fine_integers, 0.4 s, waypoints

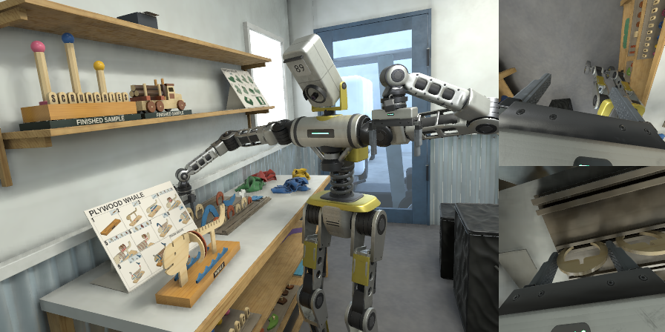R 331 -628 52, 0 0 -100, -94 -34 0, 87. L 249 328 390, 0 0 -100, 0 -100 0, 110. Base. Camera 1206 692 553, -70 -69 -18, -69 72 -9
33055,-62769,5176,25737,-17995,26,8664,24855,32838,39018,31406,-6,1,11000,0,0,0

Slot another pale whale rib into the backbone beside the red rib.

33193,-62275,8334,25810,-17885,11,7665,24856,32816,39033,31406,-6,0,11000,0,3,-2
